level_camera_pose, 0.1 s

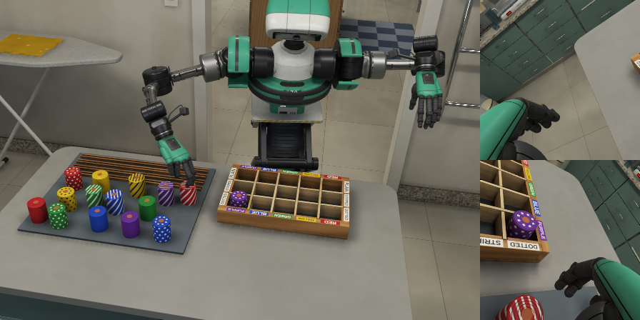R -163 940 1318, 1 100 0, 67 -1 -75, 70, tips 15 4 124, 24 90 126, 6 89 126, -10 40 66, -22 39 59. L 576 764 1430, 0 100 0, 0 0 100, 96, tips 15 12 123, 21 -106 124, 4 -106 125, -13 -107 122, -28 -104 102. Base. Camera 1057, 1 55 83, 100 -2 0
R459735579501600500567499425070t500500500i500500500m500500500r500500500l500500500 L644691607500600500500500600096t500500500i500500500m500500500r500500500l500500500 B500500500

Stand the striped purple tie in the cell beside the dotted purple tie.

R449736582500600500566500425071
